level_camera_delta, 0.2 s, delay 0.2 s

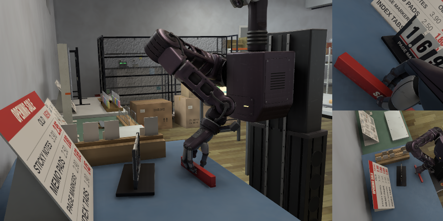R 83 331 874, 0 100 0, -93 0 -36, 15, tips 12 25 104, 20 52 106, 5 53 105, -8 33 56, -18 33 50. Base. Camera 355, 0 17 98, 100 3 0

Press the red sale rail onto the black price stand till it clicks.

R494480499500501500485t501509498i499493499m500496500r500500499l500500500 B500500500
